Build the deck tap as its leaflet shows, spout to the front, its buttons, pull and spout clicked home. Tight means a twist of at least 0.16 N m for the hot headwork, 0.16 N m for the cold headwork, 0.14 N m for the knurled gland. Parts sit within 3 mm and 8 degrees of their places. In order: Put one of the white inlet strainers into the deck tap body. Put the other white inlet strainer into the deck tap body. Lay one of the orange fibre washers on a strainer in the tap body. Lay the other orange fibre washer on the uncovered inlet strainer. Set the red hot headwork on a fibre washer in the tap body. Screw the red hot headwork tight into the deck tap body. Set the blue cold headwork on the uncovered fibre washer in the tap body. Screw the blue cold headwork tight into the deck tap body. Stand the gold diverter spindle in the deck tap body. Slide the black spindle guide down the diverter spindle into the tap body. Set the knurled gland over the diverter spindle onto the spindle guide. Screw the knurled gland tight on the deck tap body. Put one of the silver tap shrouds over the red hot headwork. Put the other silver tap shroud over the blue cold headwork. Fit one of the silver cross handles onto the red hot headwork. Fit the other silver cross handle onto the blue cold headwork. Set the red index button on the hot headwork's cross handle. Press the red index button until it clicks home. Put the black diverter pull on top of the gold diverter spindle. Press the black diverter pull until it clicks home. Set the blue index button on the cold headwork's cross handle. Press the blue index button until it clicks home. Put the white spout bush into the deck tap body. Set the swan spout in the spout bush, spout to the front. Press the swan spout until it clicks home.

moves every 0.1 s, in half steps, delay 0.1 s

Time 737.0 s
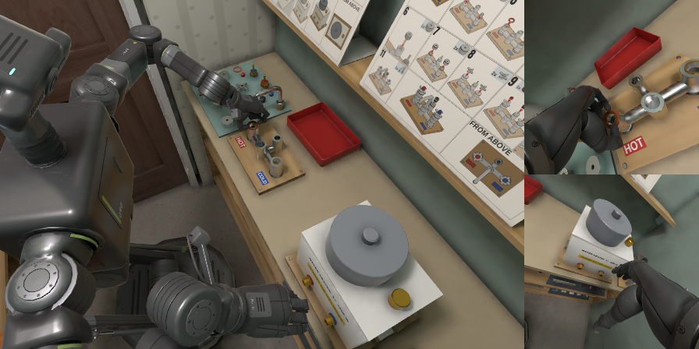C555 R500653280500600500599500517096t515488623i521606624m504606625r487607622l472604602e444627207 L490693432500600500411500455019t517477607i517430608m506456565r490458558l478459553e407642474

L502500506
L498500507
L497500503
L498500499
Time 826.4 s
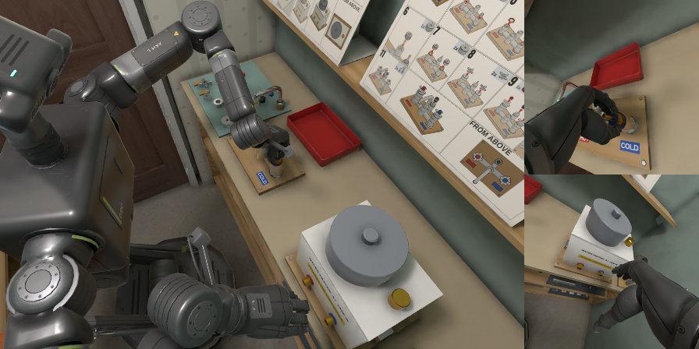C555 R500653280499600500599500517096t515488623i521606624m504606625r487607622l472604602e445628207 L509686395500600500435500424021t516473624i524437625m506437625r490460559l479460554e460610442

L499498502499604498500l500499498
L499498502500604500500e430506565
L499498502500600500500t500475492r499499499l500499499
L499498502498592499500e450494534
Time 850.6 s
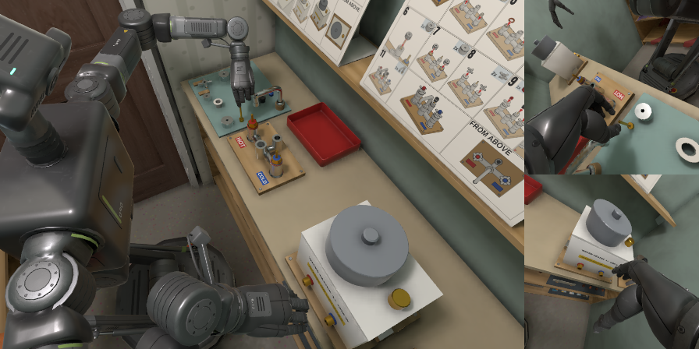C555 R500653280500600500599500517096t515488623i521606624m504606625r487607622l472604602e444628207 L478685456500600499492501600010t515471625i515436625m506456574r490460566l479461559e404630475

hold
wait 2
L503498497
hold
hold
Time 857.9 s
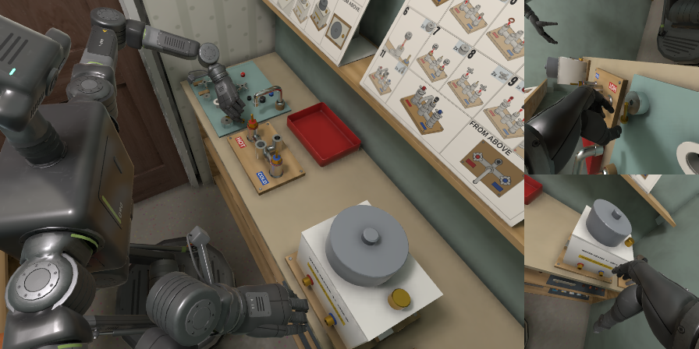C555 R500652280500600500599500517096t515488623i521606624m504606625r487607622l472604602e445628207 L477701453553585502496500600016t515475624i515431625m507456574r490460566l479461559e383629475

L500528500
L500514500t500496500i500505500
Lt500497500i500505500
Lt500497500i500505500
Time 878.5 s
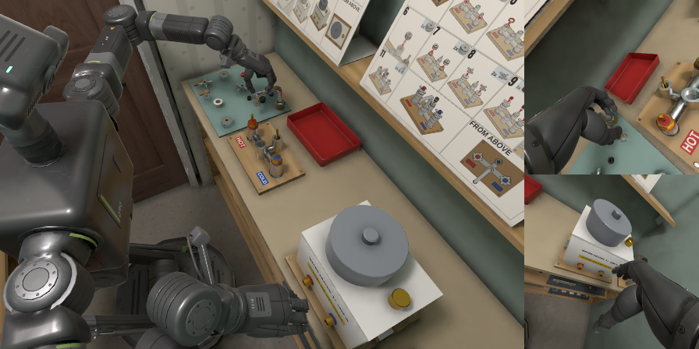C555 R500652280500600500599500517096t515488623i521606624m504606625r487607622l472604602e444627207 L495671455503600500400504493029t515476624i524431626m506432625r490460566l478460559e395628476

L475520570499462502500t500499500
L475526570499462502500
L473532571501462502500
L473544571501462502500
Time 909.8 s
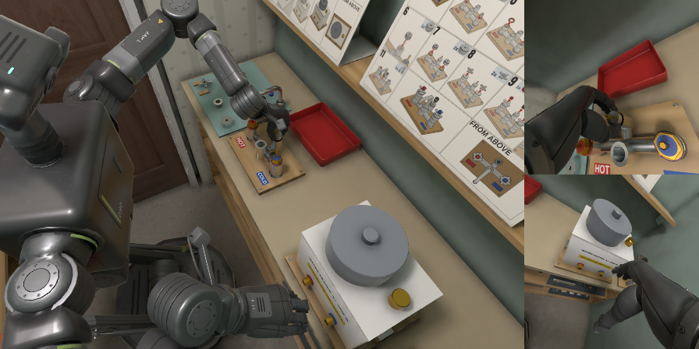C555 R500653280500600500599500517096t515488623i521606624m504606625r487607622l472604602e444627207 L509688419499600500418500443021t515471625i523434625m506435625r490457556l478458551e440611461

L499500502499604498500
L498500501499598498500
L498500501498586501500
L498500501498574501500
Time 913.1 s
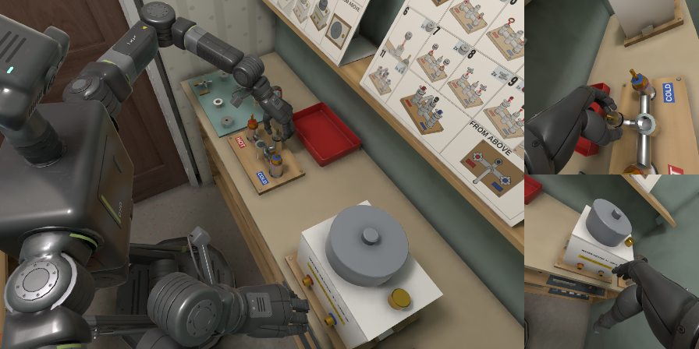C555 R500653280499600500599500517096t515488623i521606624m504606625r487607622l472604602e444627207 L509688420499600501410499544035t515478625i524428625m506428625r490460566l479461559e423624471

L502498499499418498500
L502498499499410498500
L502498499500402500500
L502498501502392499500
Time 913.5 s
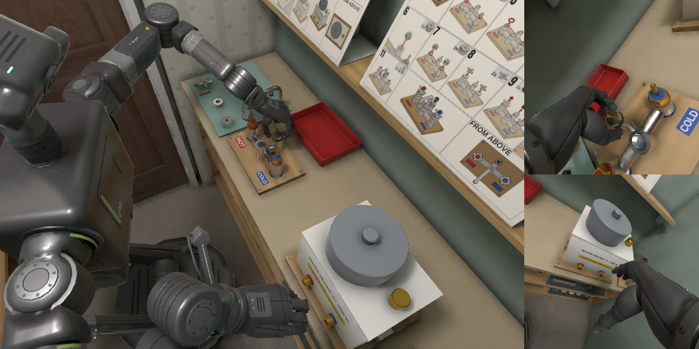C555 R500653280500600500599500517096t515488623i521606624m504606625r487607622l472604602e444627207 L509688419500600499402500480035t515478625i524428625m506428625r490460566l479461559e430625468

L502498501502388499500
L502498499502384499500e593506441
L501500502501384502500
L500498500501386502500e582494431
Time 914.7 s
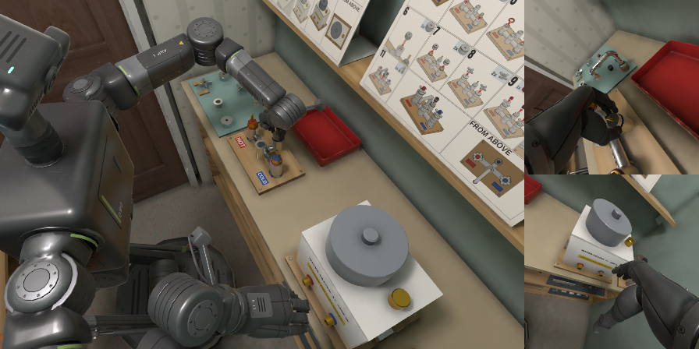C555 R500653280499600500599500517096t515488623i521606624m504606625r487607622l472604602e444627207 L510688420500600500532500405026t515476624i524437626m506433626r490460566l479461559e460623445

L498500501500522500500t501484496i499506497m500508497r500500497l500500498
L500500500500566500500t501488498i499505498m500506498l501500497e476482526
L500498500500598500500t500487497i499507498m499507498r500500497
L498498501500612500500t501485496i499508498m499508497r500500497l501499497
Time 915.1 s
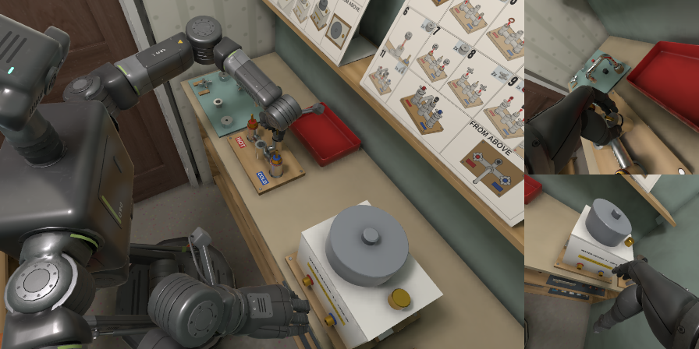C555 R500653280499600500599501517096t515488623i521606624m504606625r487607622l472604602e444627207 L510688420500600500512500401023t515473624i524437625m507435625r490460563l479461557e458621447

L498498501500612500500t501482495i498509497m500509497r500500497e433482562
L498498501498612501500t501479494i498510497m500510496r500500497l500500498
L498498501498612501500t501477493i498511497m500511496r500500497l500500498
L498498501499614498500t501476492i499512496l500500498e408500561
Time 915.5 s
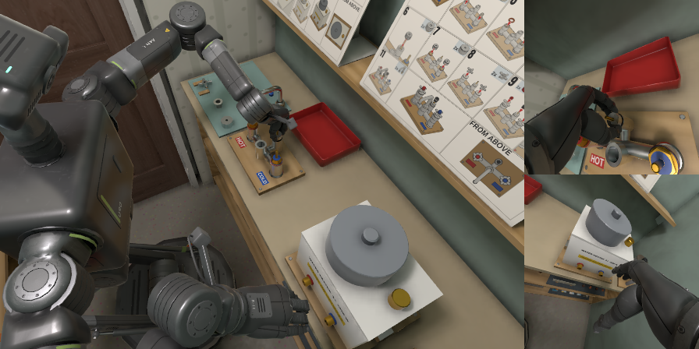C555 R500653280499600500599500517096t515488623i521606624m504606625r487607622l472604602e444627207 L510688419499600500431499428022t516473624i523437625m506435625r490460559l479461554e442618461

L498498501499610498500r500499498l500499498
L498498501498600499500i498512496
L498500501498592501500
L498500501498582501500m499512495r499499499l500499499e465496515
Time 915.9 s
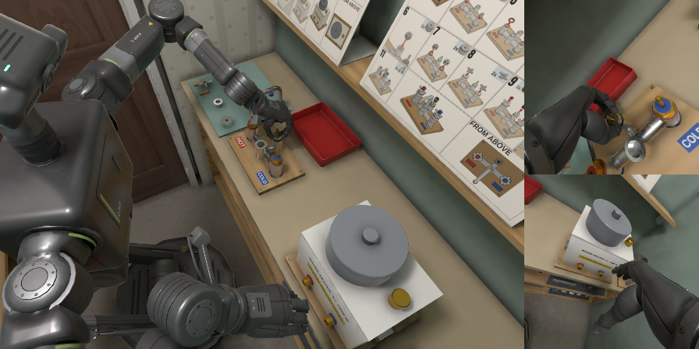C555 R500653280499600500599500517096t515488623i521606624m504606625r487607622l472604602e444626207 L510688419499600501401500486021t516473624i524438625m507435625r491459557l479460552e430619468

Re502504501 L499500502498572501500
L499500502498568501500
L499498502498566501500t500477492r500498499l500499500
L501498502498566501500e504524501
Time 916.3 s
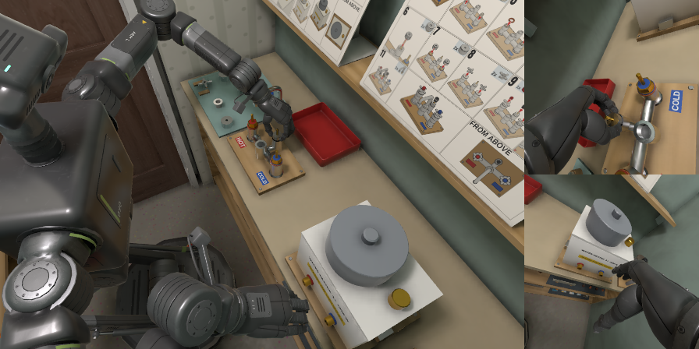C555 R500653280499600500599500517096t515488623i521606624m504606625r487607622l472604602e444627207 L510688419499600501408499539021t516473624i524437625m506435625r490458556l478459551e425619470

L501498502498566499500e512540498
L501498502498572499500e516554497
L499498502498584501500e537554485
L499498502498596501500
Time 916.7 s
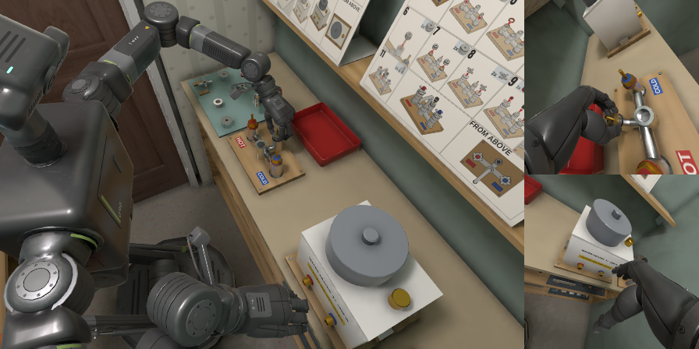C555 R500653280500600500599500517096t515488623i521606624m504606625r487607622l472604602e444627207 L509688419501600501441500581021t516473624i524437625m506435625r490457556l478458551e428628469

L501498502498606501500
L500498500498604501500t499482495i499509497m500509497
L500498500499572502500t500494499i500503499m500503499
L500498500501532502500t500501500i500499500m500499500
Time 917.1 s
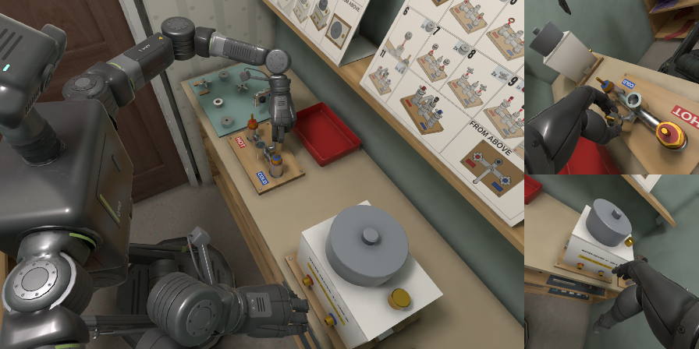C555 R500653280499600500599500517096t515488623i521606624m504606625r487607622l472604602e444627207 L509689419501600500500500600021t516473624i524437625m506435625r490457556l478458551e439632463

Lt500501500i499499500
Lt499501500i499498500m500498500
Lt499502500i500498500m500498500
Lt499504500i500493500m500495500r500501501l500501501
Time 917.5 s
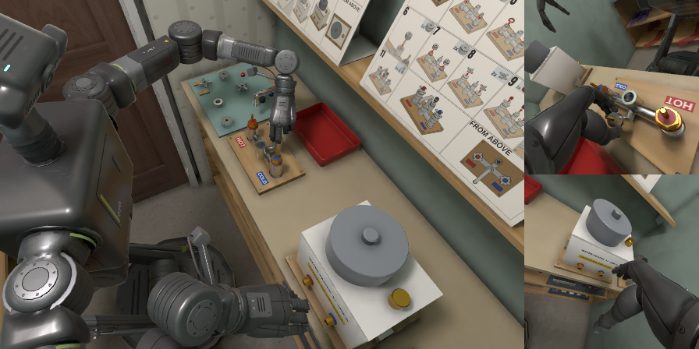C555 R500653280500600500599500517096t515488623i521606624m504606625r487607622l472604602e444627207 L509688419500600500514499599026t516475624i523435625m506433625r490457556l478458551e443633461

Li500494500r500501502l500500503
Lt499502500r500502506l500501504
Lr500501504l501503504
L499498498r500501507l501502505
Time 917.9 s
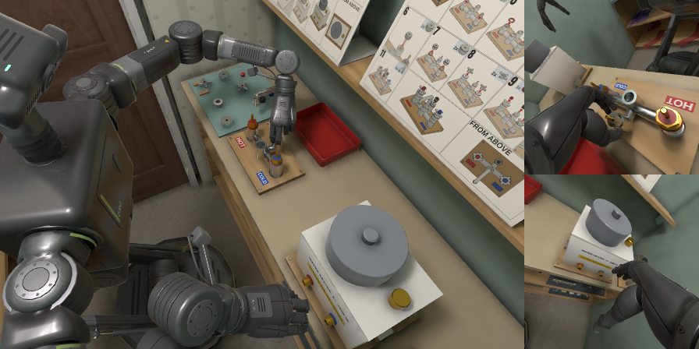C555 R500653280499600500599500517096t515488623i521606624m504606625r487607622l472604602e444627207 L509689419500600500514500599035t515479624i524428625m506429625r490459560l478459554e443633461

Lt500499500r500501505
Lr500501503
Lr500500501l500500501
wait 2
L498498501500456500500e466490525
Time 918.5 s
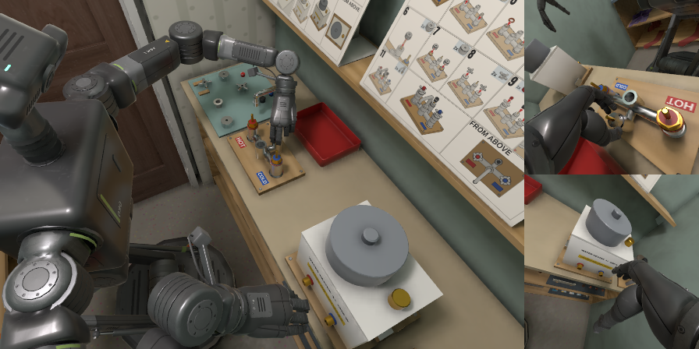C555 R500653280499600500599500517096t515488623i521606624m504606625r487607622l472604602e444627207 L510689419500600500514500599034t515478624i524428625m506429625r490460566l478461559e443633461

L498498501500412500500
L496498501500390500500
L498496499499390498500e426472537
L499496498499402498500
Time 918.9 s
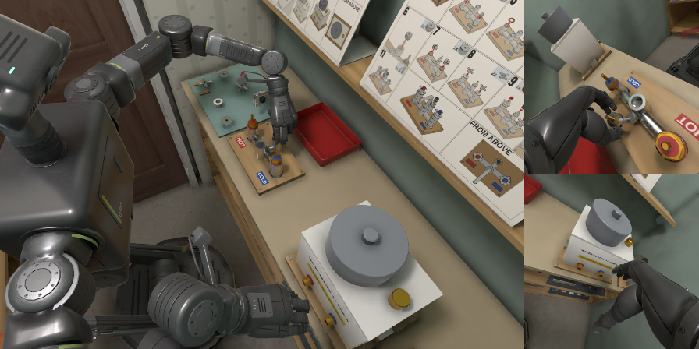C555 R500652280500600500599500517096t515488623i521606624m504606625r487607622l472604602e444627207 L510689419499600501458498591034t515478624i524428625m506428625r490460566l478461559e429629469

L501496498499416498500
L502498499499424498500
L500498500499426498500e489476503
L500498500499428498500
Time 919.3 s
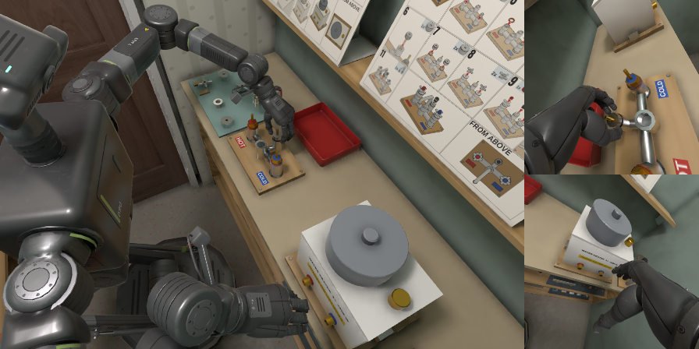C555 R500653280500600500599500517096t515488623i521606624m504606625r487607622l472604602e444627207 L510689419499600501418499557034t515478624i523428625m506428625r490460566l478461559e424626471

L500498500500428500500
L501498502500422500500
L502498501500412500500e537498485
L502496501499406498500
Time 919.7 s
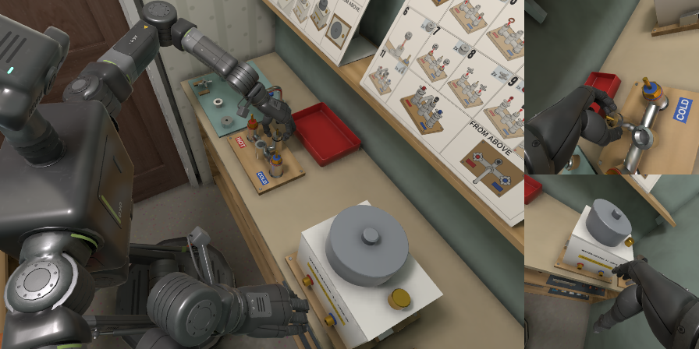C555 R500653280500600500599500517096t515488623i521606624m504606625r487607622l472604602e444627207 L510689419499600500400499501034t515478624i524428625m506428625r490460566l478461559e427624469

L502498501500396500500e573496463
L501500502500388500500
L501498502502386501500e593500441
L499498502502386501500
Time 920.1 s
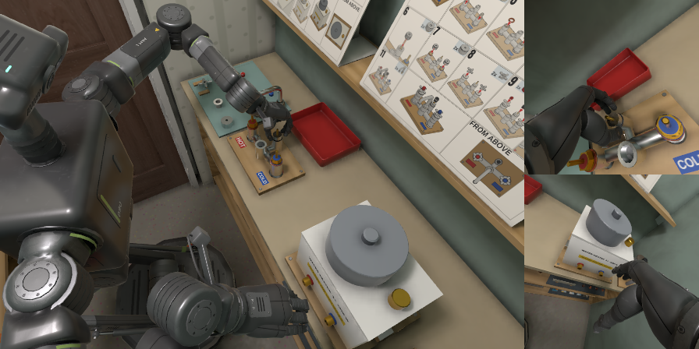C555 R500653280500600500599500517096t515488623i521606624m504606625r487607622l472604602e444627207 L510688419500600499419500442034t515478624i523428625m506428625r490460566l478461559e438623464

L498500501501384502500e582506433
L498500499501384502500t500496500i500504500m500504500e575488429
L498498501501386504500t500495500i500505500m500505500e562488435
L496496501501398502500i500505500m500505500
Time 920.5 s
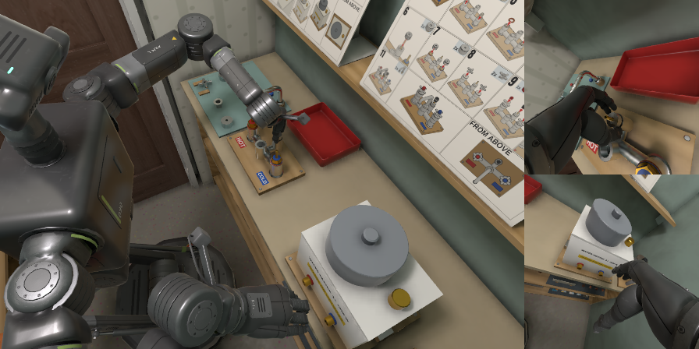C555 R500653280499600500599501517096t515488623i521606624m504606625r487607622l472604602e444627207 L510689419501600499485500401033t515477624i524429626m506429625r490460566l478461559e454623451

L496500499501438502500t500501500i500505500m500505500
L496498501501476502500t500501500i500505500m500502500
Lt500498499i500501499
Lt501487497i499505498m500506497r500500499l501500499
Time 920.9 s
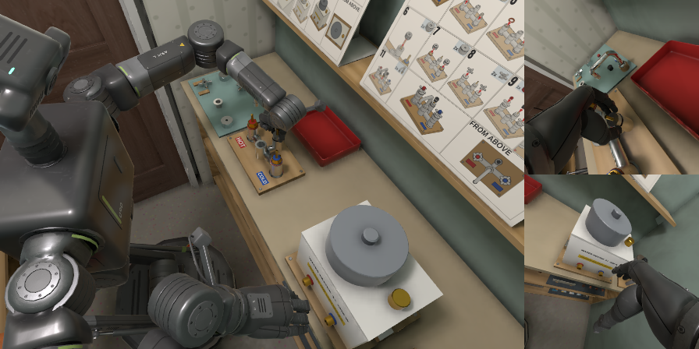C555 R500653280499600500599501517096t515488623i521606624m504606625r487607622l472604602e444627207 L510688420500600501532500405026t515476624i524436626m506434626r490460566l478461559e460624445

Lt502480495i499508497m500509496r500500497l501500497
L498498501500514500500
L498498501500554500500t501483496i499509498r500500497l501500497e480482523
L499498502498592501500r500500497
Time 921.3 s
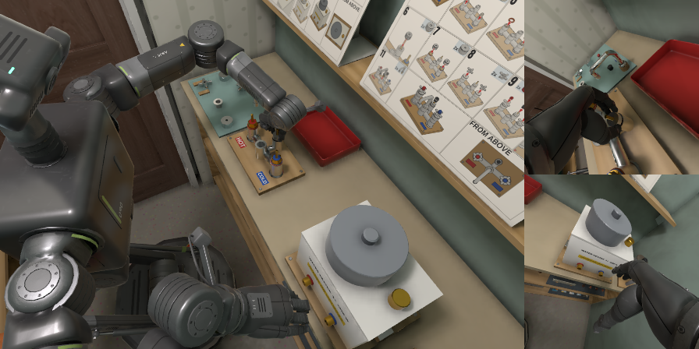C555 R500653280499600500599501517096t515488623i521606624m504606625r487607622l472604602e444627207 L510689419500600500529500404022t516472624i524436625m506435625r490460563l479461557e460624445

L499498502498610501500t500484495m500509496l500499498e447472554
L500498500499612498500t500480494i498509497m500510496r500500497l500500498
L500498500499614498500t501477493i498510497m500511496l500500498
L500498500499614498500t501477492i498511496r500499497l500499498e419496562
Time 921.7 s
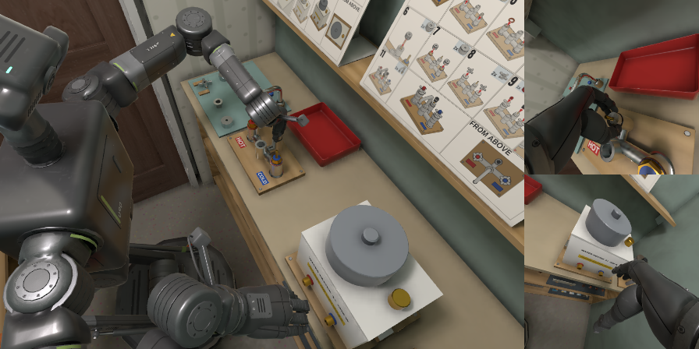C555 R500653280500600500599500517096t515488623i521606624m504606625r487607622l472604602e444627207 L510688419500600500461500408022t516472624i524437625m506435625r490460560l479460554e451620454

L498498501500612500500i498510497
L498498501500610500500t501476491l500499499
L498498501498604499500t501476492m499512495r499499499l500499499e424502540
L498500501498598499500i498511496
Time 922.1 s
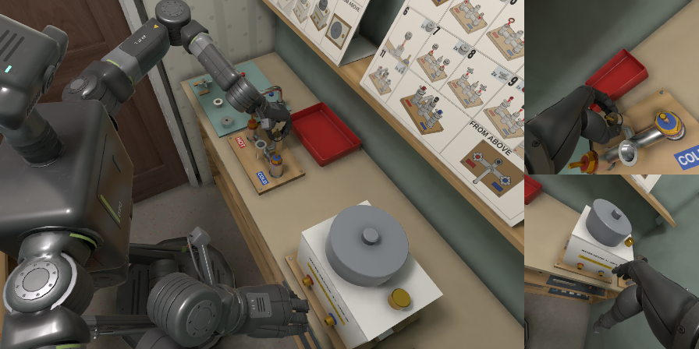C555 R500653280499600500599500517096t515488623i521606624m504606625r487607622l472604602e444627207 L510689419499600501404499473021t515472624i523437625m506435625r490459557l479459552e431620468

L500500500498588499500t501477492m500512495r500499499l500499499
L500500500498576501500
L500498500498570501500
L500498500500568500500r499499499
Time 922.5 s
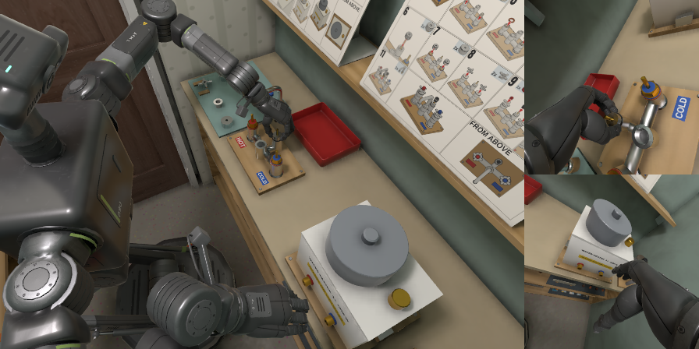C555 R500653280500600500599500517096t515488623i521606624m504606625r487607622l472604602e444627207 L510689419499600500403499525021t515472624i523437625m506435625r490458556l478458551e425620470

L500498500499568498500t501479493i499509497m500510496
L500498500499570498500t501476492i499510497m500511496e510534499
L500498500499574498500
L500498500500586500500e537546485
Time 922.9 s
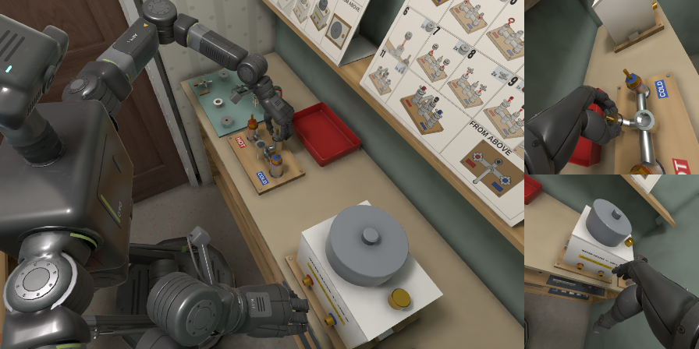C555 R500653280500600500599500517096t515488623i521606624m504606625r487607622l472604602e444628207 L509689419500600500430500571021t515472624i524437625m506435625r490457556l478458551e427625470

L500498500500598500500
L500498500498608501500
L499498498498606501500t500482495i499508498m500509497
L499498498500572500500t500494499i500503499m500503499
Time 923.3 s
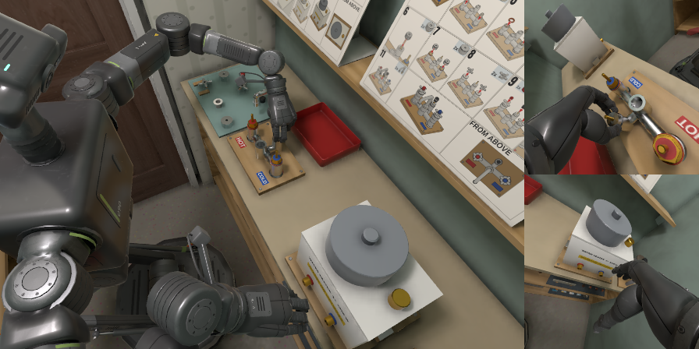C555 R500653280500600500599500517096t515488623i521606624m504606625r487607622l472604602e444627207 L509689419500600500491500600021t516472624i524437625m506435625r490457556l478458551e439631463

L499498496500532500500t500501500i500499500m500499500
L499498498i499498500m500498500
Lt499501499i499498500m500497500
Li500497500m500497500
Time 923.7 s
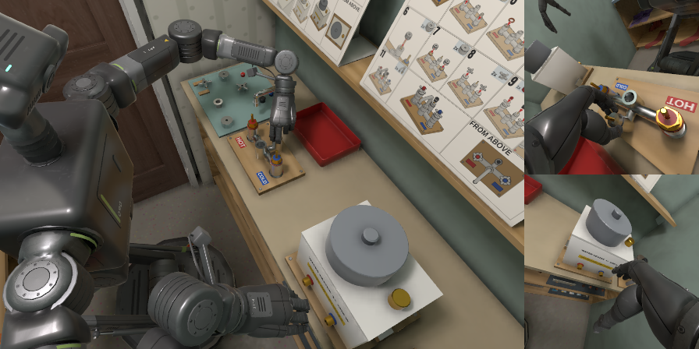C555 R500653280500600500599500517096t515488623i521606624m504606625r487607622l472604602e444627207 L509689419501600499514501599026t517476625i524435625m506434625r490457556l478458551e443632461

Lt498503500i500495500m500495500r500501501l500501501
Lt498503500i500495500r500501502
L498498499502478501500r500502506l501502505e483490513
L498498501502434501500t499500500i500498500r500501505l501501504
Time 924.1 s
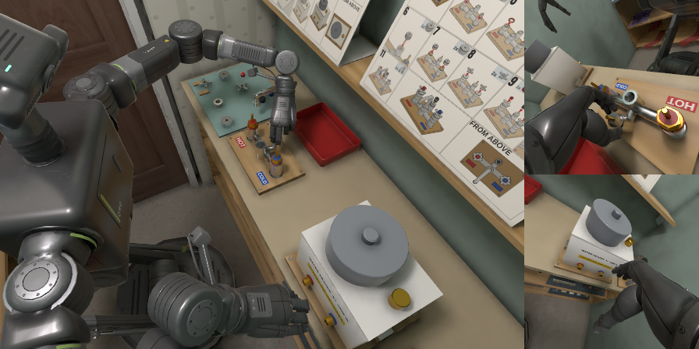C555 R500653280499600500599500517096t515488623i521606624m504606625r487607622l472604602e444627207 L510689419500600499514500599033t515478624i524430625m506429625r490458557l478459551e443632461

L498498501500400500500t500499500l501501506
L498496501499390498500r500500502e424474540
L498496501499398498500r500500502l501501503e441448526
L500496500499412498500r500500502l500500502e459444517
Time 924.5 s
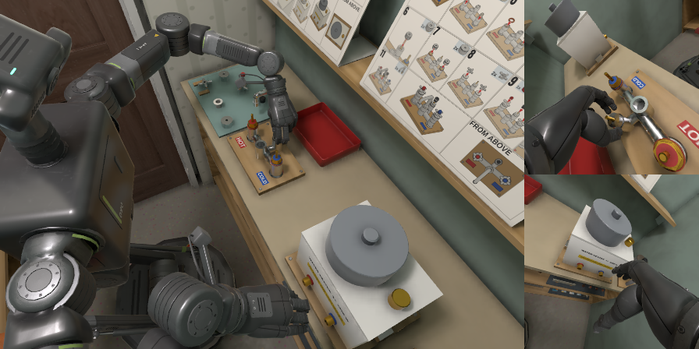C555 R500652280499600500599500517096t515488623i521606624m504606625r487607622l472604602e444627207 L510689419499600501458499591035t515478624i524429625m506428625r490459562l479460558e431629468

Re500502500 L499500498499424498500r500500502l500500501
L499500498500430500500r500500502
L502494499500432500500
L498502501498432501500r500500501
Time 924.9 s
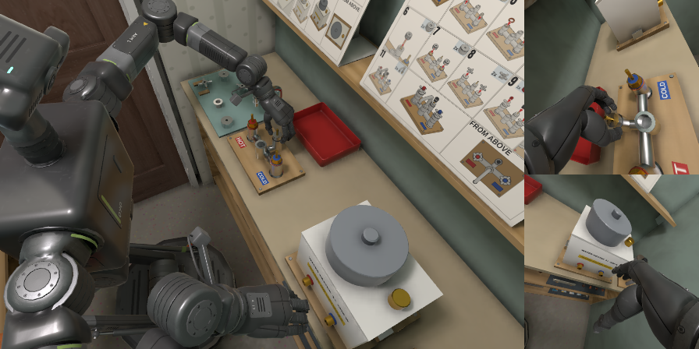C555 R500652280500600500599500517096t515488623i521606624m504606625r487607622l472604602e444627207 L510689419500600501413499549034t515478624i524428625m506428625r490460565l478461559e425618470

L501498502499432498500
L501498502500424500500
L502498501500414500500
L502498501502404499500
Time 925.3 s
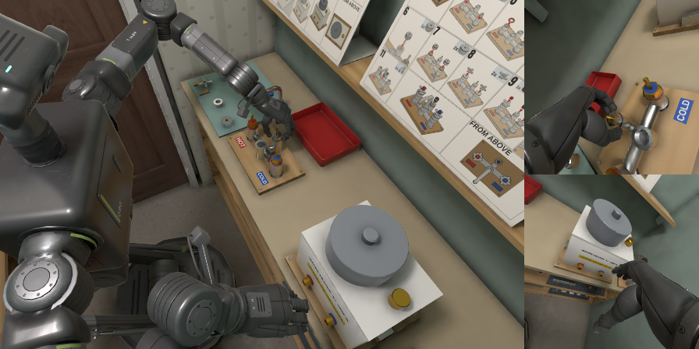C555 R500653280500600500599500517096t515488623i521606624m504606625r487607622l472604602e444627207 L510689419499600500400499508034t515478624i524428625m506428625r490460566l478461559e426618469

L502498501502394499500e576496460
L502498501502388499500
L501498502502386499500e592494437
L498498501501386502500
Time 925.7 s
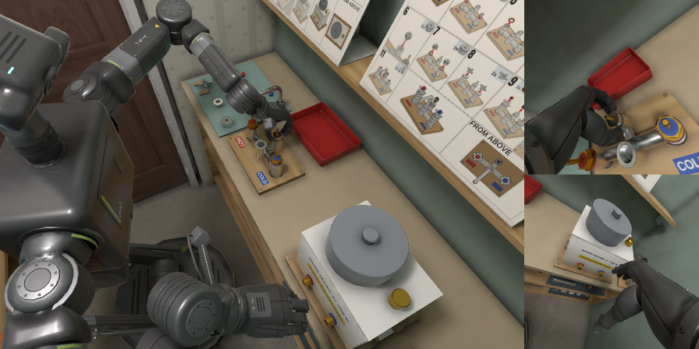C555 R500653280499600500599501517096t515488623i521606624m504606625r487607622l472604602e444628207 L510689419500600500420500440035t515478624i524428625m506428625r490460566l478461559e440618462

L498498501501384502500e580508432
L496502501501384502500t500496500i500504500m500504500e572512432
L498498501501384502500m500505500e559508438
L496498501501402502500t500496500i500504500m500505500
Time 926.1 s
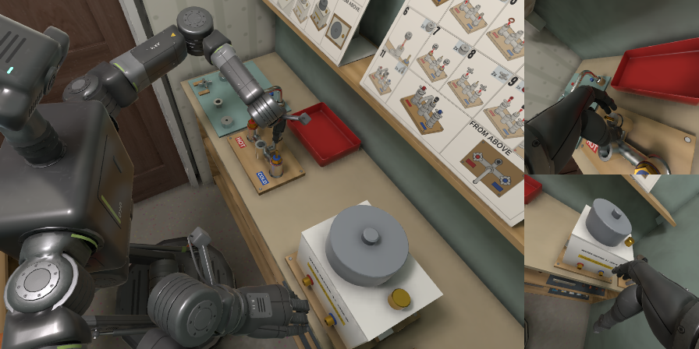C555 R500653280499600500599501517096t515488623i521606624m504606625r487607622l472604602e444627207 L510689420501600500487500401033t515477624i524429625m506429625r490460566l478461559e455619450

L496498499501444502500t500496500i500504500m500505500
L496498501499480502500t500501500i500504500m500501500
Li500504500
L498500501500500500500t501496500i500501500m500503499
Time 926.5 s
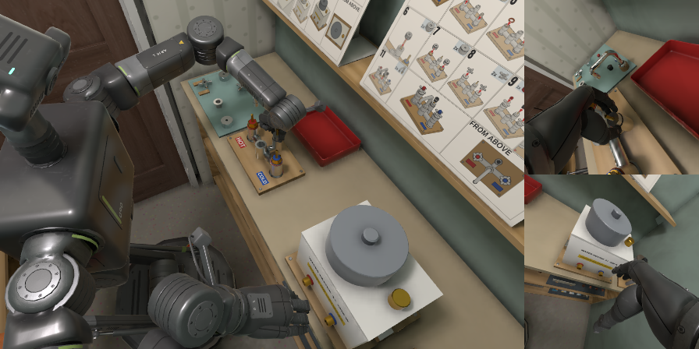C555 R500653280499600500599501517096t515488623i521606624m504606625r487607622l472604602e444627207 L510689419500600500532500405026t515474624i524434625m506433626r490460566l478461559e461621444

L498500501t501486497i499505498m500508497r500500498l500500498
L498498501500516500500t502481495i498508497m499510496r500500497l501500497
L499498502500558500500r500500497
L501498502500594500500t502482495i499509498m499510497r500500497l501499497e462476541
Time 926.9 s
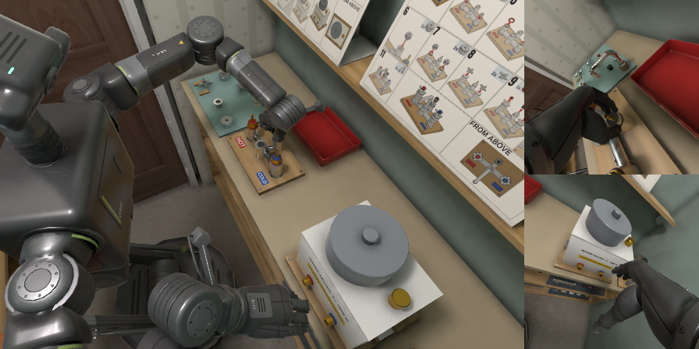C555 R500653280499600500599500517096t515488623i521606624m504606625r487607622l472604602e444627207 L510689419500600500529500404023t515473624i524436625m506435625r490460564l479461558e460621444

L500498500499612498500t501482495m500510497r500500497
L500498500498612499500t501479493i499510497m500511496l500500498e436478559
L500500500498614501500t501476492m500512495r500499497l500500498
L500500500500614500500t501475491i498511496l500500498
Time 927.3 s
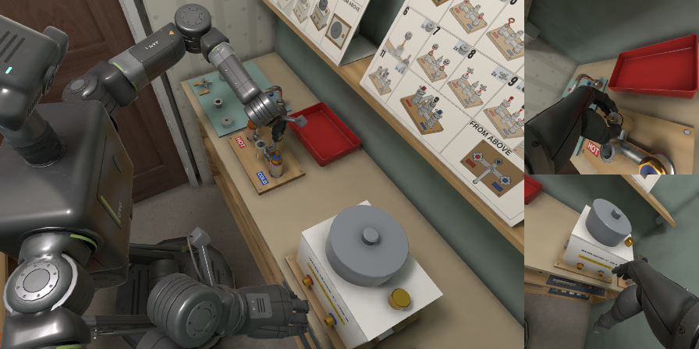C555 R500653280500600500599500517096t515488623i521606624m504606625r487607622l472604602e444627207 L510689419500600500459500409021t515473624i524437625m505436625r490460560l479460555e451617454

L500498500499614498500r500499497l500499498e414504560
L500498500499610498500l500499498
L500498500500602500500r500499498e430500538
L500498500498592501500
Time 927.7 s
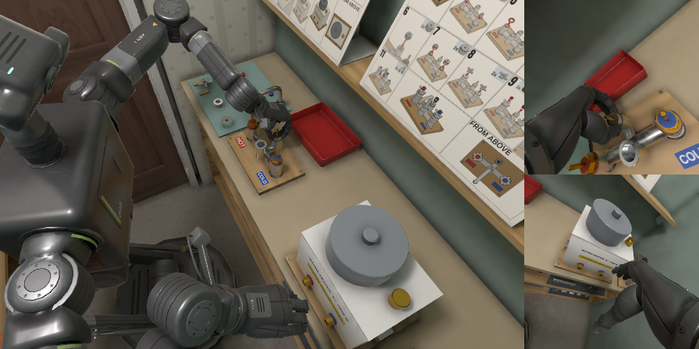C555 R500653280499600500599500517096t515488623i521606624m504606625r487607622l472604602e444628207 L510689419500600501403500475021t515472624i524437625m505436625r490459557l478459552e431617467

L500500500498582501500
L499498498498572499500
L499498498498566499500
L500498500500566500500
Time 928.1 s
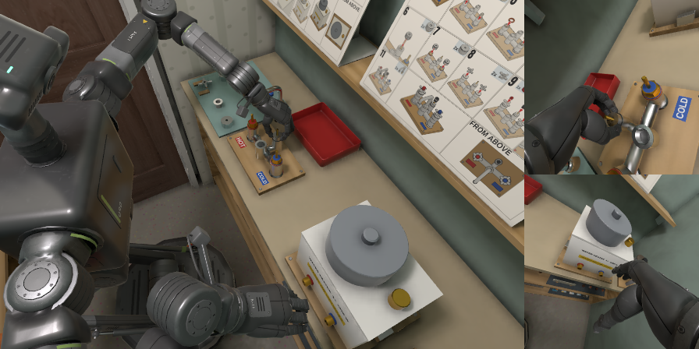C555 R500653280500600500599500517096t515488623i521606624m504606625r487607622l472604602e444627207 L510689419500600500403499524021t515472624i524437625m505436625r490458556l478459551e426617469

L500498500500568500500e502524501
L499498498500568500500e505546503
L499498498499568498500t500475492i498510497r500499499l500499499e516554497
L499498498500580500500e530560489
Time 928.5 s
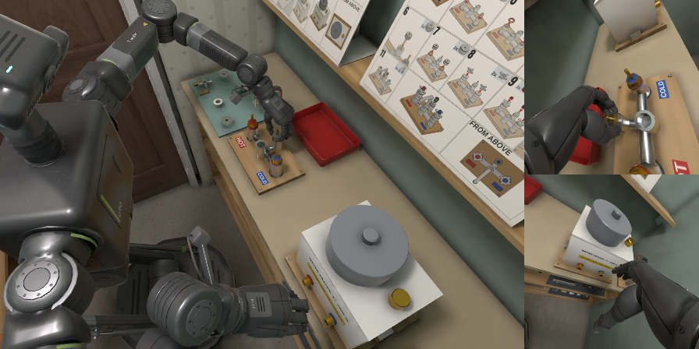C555 R500653280500600500599500517096t515488623i521606624m504606625r487607622l472604602e444627207 L509689419500600500428500569021t515473624i524437625m505436625r490458556l478459551e426625470

L499498498500596500500
L499498498498606501500
L499498498498612501500t499477493i499509497m500510496
L499498498498584501500t499490498i500504499m500505499
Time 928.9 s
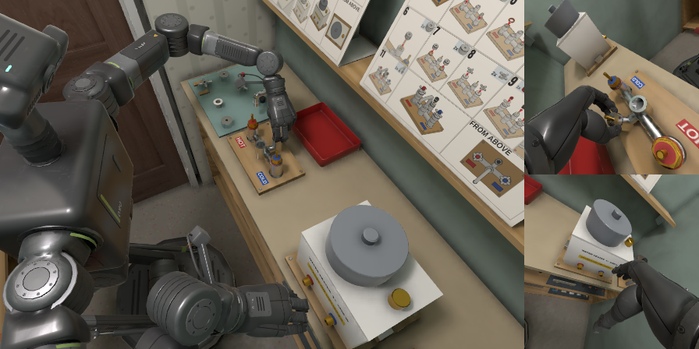C555 R500653280500600500599500517096t515488623i521606624m504606625r487607622l472604602e444627207 L509689419500600500485500599021t515473624i523437625m505436625r490457555l478458550e438632464

L499498498500542500500t500501500i499500500m500499500
Li499499500
L498498499502504501500t499501500i500498500m500498500
Lt499501500i500498500m500497500
